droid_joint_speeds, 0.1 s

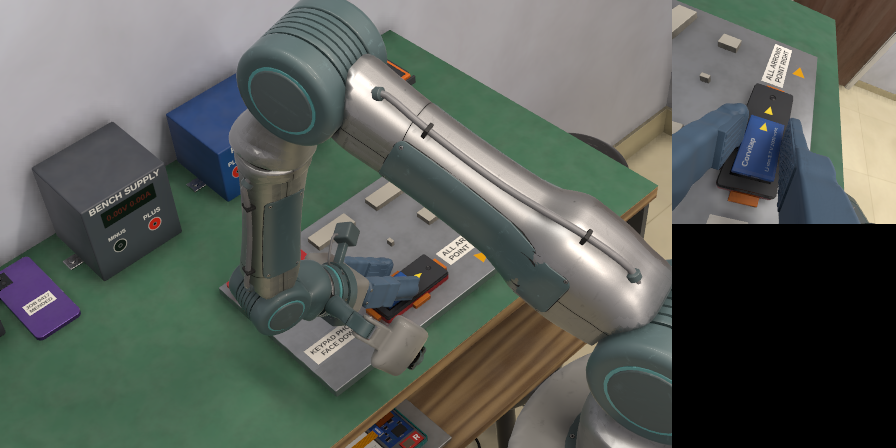R joints -7 57 113 -65 58 -16, 453 -137 50, -17 -80 -58, -99 15 7, 33. Torso joints 262. Camera -180 618 1173, 50 -50 -71, -77 -64 -9

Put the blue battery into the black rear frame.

[-0.01, 0.03, -0.01, 0.00, 0.00, 0.01, 0.66, 0.000]
